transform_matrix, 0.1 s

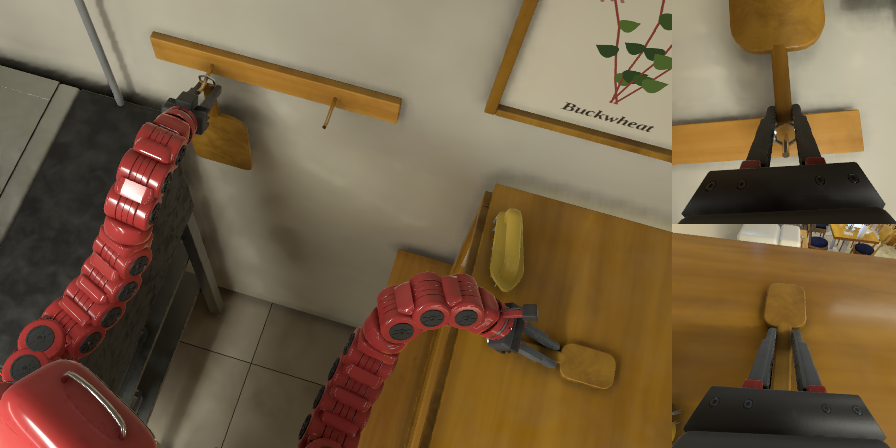R 550 -639 1385, 0 -81 -59, -100 0 0, 23. L 849 125 1463, 87 0 -50, 0 100 0, 23. Camera 65 -344 2834, 39 10 -92, 29 -96 2
right matrix: 0.001 -1.000 0.000 0.550 -0.585 -0.001 -0.811 -0.639 0.811 0.001 -0.585 1.385; gripper: 0.023
left matrix: -0.496 -0.001 0.868 0.849 0.003 1.000 0.003 0.125 -0.868 0.003 -0.496 1.463; gripper: 0.023

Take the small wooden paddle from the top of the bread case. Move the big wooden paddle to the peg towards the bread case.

right matrix: 0.000 -1.000 -0.002 0.549 -0.584 0.001 -0.812 -0.639 0.812 0.001 -0.584 1.385; gripper: 0.000
left matrix: -0.507 -0.001 0.862 0.841 -0.001 1.000 0.001 0.125 -0.862 0.000 -0.507 1.468; gripper: 0.000
